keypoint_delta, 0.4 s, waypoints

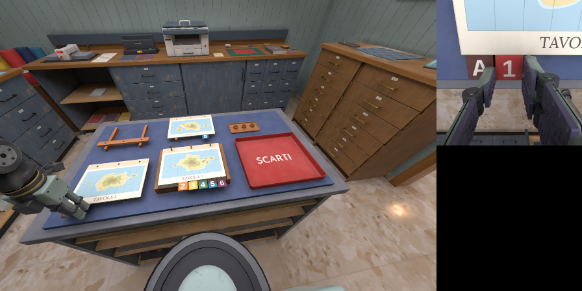R -438 453 173, 1 100 0, 99 0 15, 29. Base. Camera 1350, 0 71 71, 100 0 0

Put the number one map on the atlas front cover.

R501501500484500498514500502 B500500500
